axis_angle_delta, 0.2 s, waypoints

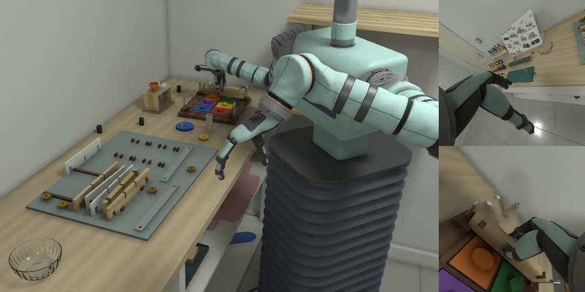R 20 -771 54, -3 -1 -100, -70 -71 3, 9, tips 13 27 105, 18 47 106, 3 49 105. L 484 315 362, 0 0 -100, -100 0 0, 81, tips 13 10 103, 18 -89 104, 3 -90 105. Base. Camera 860 995 828, -38 -79 -48, -91 42 2

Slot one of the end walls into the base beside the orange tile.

right position: 0.0 0.0 -0.2; gripper: 0.0; thumb: 0.3 1.8 -0.6; index: -0.1 -1.3 -0.5; middle: 0.0 -0.4 -0.2
left position: 0.0 0.0 0.0; rotation: -0.95 0.29 0.07 0.1
base: 0.0 0.0 0.0
